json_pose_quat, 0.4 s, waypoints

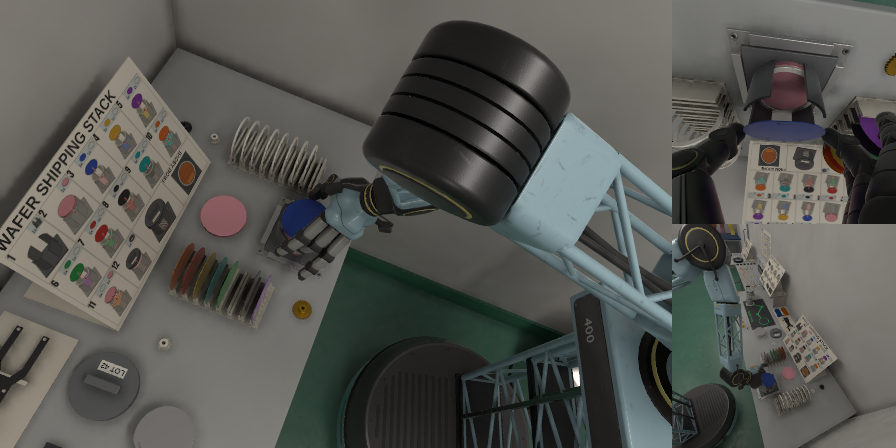R 569 -307 99, 55 -10 -83, 17 98 0, 96, tips 0 -61 175, 30 114 165, 0 59 178, -30 90 178. Camera 640 159 1008, -13 -45 -88, -98 -9 19
{"arm": {"position": [0.569, -0.307, 0.099], "rotation": [0.292, 0.083, 0.952, -0.027], "gripper": 0.096, "thumb": [0.000, -0.061, 0.175], "index": [0.030, 0.114, 0.165], "middle": [0.000, 0.059, 0.178], "ring": [-0.030, 0.090, 0.178]}}

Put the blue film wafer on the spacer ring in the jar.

{"arm": {"position": [0.569, -0.307, 0.066], "rotation": [0.294, 0.091, 0.951, -0.025], "gripper": 0.082, "thumb": [0.000, -0.059, 0.175], "middle": [0.000, 0.057, 0.178], "ring": [-0.030, 0.092, 0.177]}}
